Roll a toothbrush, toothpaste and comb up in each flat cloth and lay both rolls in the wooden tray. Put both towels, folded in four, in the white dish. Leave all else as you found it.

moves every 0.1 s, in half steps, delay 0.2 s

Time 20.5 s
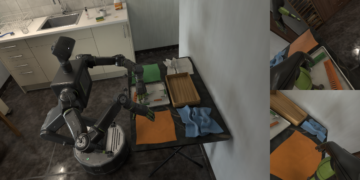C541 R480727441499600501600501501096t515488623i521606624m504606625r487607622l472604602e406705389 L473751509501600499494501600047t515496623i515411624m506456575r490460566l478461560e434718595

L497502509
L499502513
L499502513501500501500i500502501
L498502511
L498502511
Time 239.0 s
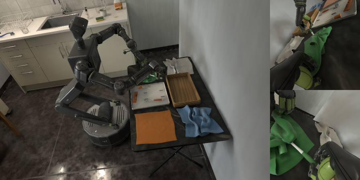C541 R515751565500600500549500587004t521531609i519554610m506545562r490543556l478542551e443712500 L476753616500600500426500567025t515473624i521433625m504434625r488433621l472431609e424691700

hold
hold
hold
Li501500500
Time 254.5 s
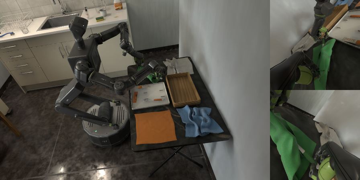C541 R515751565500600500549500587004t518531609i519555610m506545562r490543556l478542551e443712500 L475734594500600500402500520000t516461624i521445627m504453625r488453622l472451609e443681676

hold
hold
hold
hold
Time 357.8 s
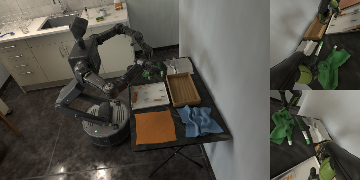C541 R504735548500600500576500565024t517520606i517574608m507543574r490540566l479539559e433697478 L494733614500600500421500561000t515457624i517443627m504458623r488453622l472451609e433690692

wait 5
R491502521506512503500t500504500i500496500
R486506541513526504500
R484508549514530505500
R484510546514530505500t500503499i500497499m500500499r500500499e509508514
R484514543514530505500t500501500i500499500m499500500r500501500e509508514
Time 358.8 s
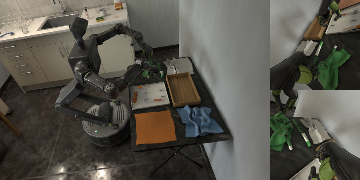C541 R502737556498600508585498552018t517523606i517570608m507543574r490540566l479539559e434698480 L494733614500600500421500561000t515457624i517443627m504458623r488453622l472451609e433690692

R484514540516530504500t500501500i500496499m500500499r500500499e507512513
R485518536514530505500t500498500i500500501m500500501r500500501
R490516534514530505500t500499500i500501500
R491518533514530505500
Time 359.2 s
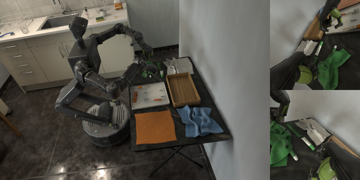C541 R499740565497598519595497531016t517525606i517567607m506543573r490540566l479539559e435701482 L494733614500600500421500561000t515457624i517443627m504458623r488453622l472451609e433689692

R491518530514532505500
R494518527516532504500
R495522523514528505500
R496526521509516503500
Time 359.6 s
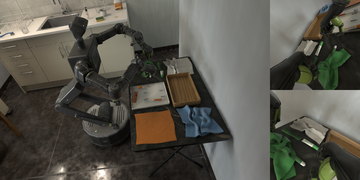C541 R497745572499595531600499508017t517524606i517569607m506543574r490540566l479539559e437706486 L494733614500600500421500561000t515457624i517443627m504458623r488453622l472451609e433689692

R498530520
R498536517500500500500
R499536516e503514511
R499530516
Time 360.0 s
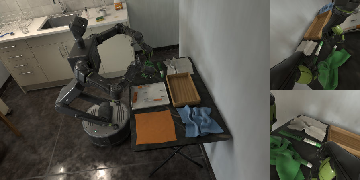C541 R497752577500594534600500501017t517524606i517569607m506543574r490540566l479539559e438711490 L494733614500600500421500561000t515457624i517443627m504458623r488453622l472451609e433689692

R498520517
R498510517
R499504518
R499502521
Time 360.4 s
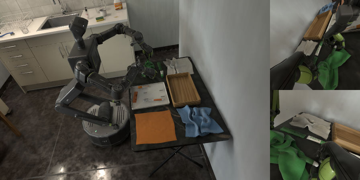C541 R497757580500594534600500501017t517524606i517569607m506543574r490540566l479539559e439714493 L494733614500600500421500561000t515457624i517443627m504458623r488453622l472451609e433689692

R498500523
R498498523
R498498523
R498498526
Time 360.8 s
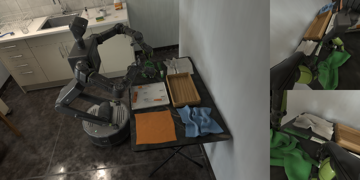C541 R497757585500594534600500501017t517524606i517569607m506543574r490540566l479539559e441715497 L494733614500600500421500561000t515457624i517443627m504458623r488453622l472451609e433689692

R499498524
R499498516
hold
hold
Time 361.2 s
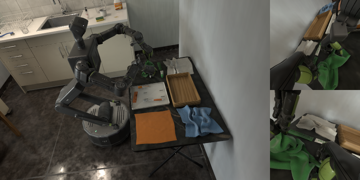C541 R497757590500594534600500501017t517524606i517569607m506543574r490540566l479539559e442715501 L494733614500600500421500561000t515457624i517443627m504458623r488453622l472451609e433689692

hold
hold
hold
R500498497
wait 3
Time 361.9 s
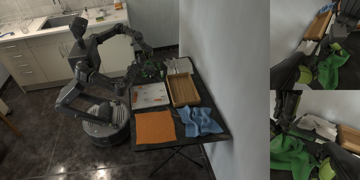C541 R497757590500594534600500501017t517524606i517569607m506543574r490540566l479539559e442715501 L494733614500600500421500561000t515457624i517443627m504458623r488453622l472451609e433689692

R499500499t501505500i501495500
R499502499
hold
R497500500i500495500
Rt500501500
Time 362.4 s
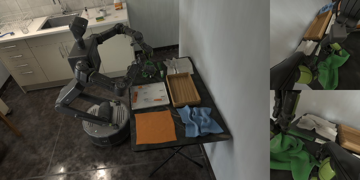C541 R497758590500594534600500501011t517528606i518565607m506543574r490540566l479539559e442716501 L494733614500600500421500561000t515457624i517443627m504458623r488453622l472451609e433689692

Rt500502500i500495500
R499498499t500503500i500495500
Rt500499500
Ri501495500
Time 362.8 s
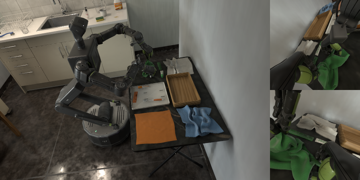C541 R497758590500594534600500501007t517530606i518560608m506543574r490540566l479539559e442716501 L494733614500600500421500561000t515457624i517443627m504458623r488453622l472451609e433689692

Ri501495500
Ri501495500
Rt500503500i500498499
Rt501510497i501493495m500500497r500500497l500500499
